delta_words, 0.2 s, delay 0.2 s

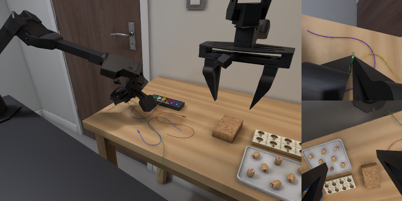R 162 176 340, 1 100 -1, -81 1 59, 66. L -111 347 673, -30 77 56, 69 -23 69, 3. Camera 383, -1 46 89, 100 2 0

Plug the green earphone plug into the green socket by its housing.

R right 0 tipaway 0 L right 13 up 27 away 5 tipnear 12 ccw 20 tipright 15 close 3
